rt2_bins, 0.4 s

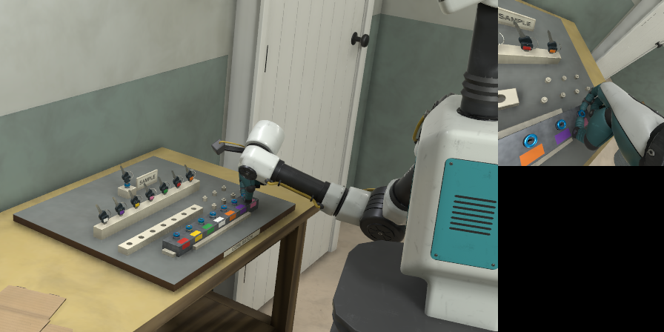R 465 -510 43, 0 0 -100, 41 -91 0, 4, tips 17 32 106, 18 59 108, 6 44 66, -10 41 60, -22 41 54. Base. Camera 79 1024 773, 23 -90 -38, -96 -28 9

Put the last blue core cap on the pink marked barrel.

0 128 128 128 128 128 128 224 128 125 129 127 133 128 128 128 129 128 128 129 127 128 129 128 128 128
